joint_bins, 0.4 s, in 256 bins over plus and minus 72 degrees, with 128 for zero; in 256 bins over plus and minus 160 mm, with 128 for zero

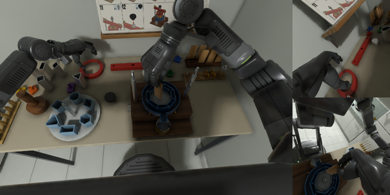R joints 65 28 -52 103 101 -100 -52, 363 -67 242, 1 -6 -100, -57 82 -5, 4, tips 15 37 124, 23 55 125, 6 56 125, -10 43 56, -22 42 51. L joints 49 47 -46 89 69 -47 -10, 588 230 150, 21 -15 -97, -79 56 -25, 70, tips 15 -4 124, 23 -89 125, 6 -89 125, -10 -41 65, -22 -39 59. Torso joints 308. Base. Head -4 57. Camera 76 -4 623, 51 -4 -86, -8 -100 0

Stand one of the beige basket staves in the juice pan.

130 127 119 126 131 131 113 0 128 128 128 128 128 128 128 128 128 128 128 128 128 128 128 128 128 128 128 128 128 128 185 128 128 128 128 128 128 128 128 128 128 128 128 128 128 128 129 128 128 128 128 128
